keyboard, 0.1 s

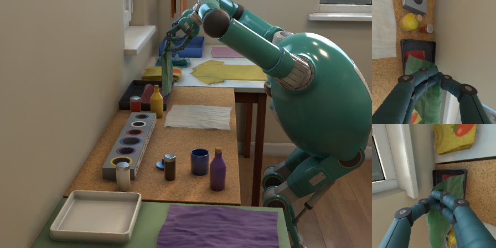R -47 410 2074, -67 74 6, 74 67 -6, 0, tips 0 -6 145, 12 3 147, -12 0 146. L -62 411 1867, -67 74 5, -74 -67 6, 0, tips 0 10 145, 12 -1 145, -12 -2 147. Base. Camera 663, 0 37 93, 100 0 0

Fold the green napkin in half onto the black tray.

R> a4 s2 L> a3 f1 s1
